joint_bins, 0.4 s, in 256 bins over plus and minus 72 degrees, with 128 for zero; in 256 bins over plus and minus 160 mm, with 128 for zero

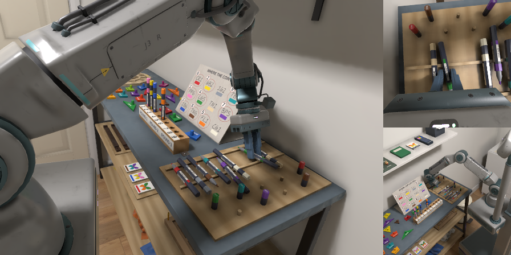R joints -18 56 21 78 -45 66 -43, 602 226 26, 7 -41 -91, -98 -19 1, 18. Torso joints 518. Base. Camera 202 -280 391, 33 84 -43, 94 -33 7

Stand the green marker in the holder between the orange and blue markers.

128 128 128 128 128 128 128 0 128 128 128 128
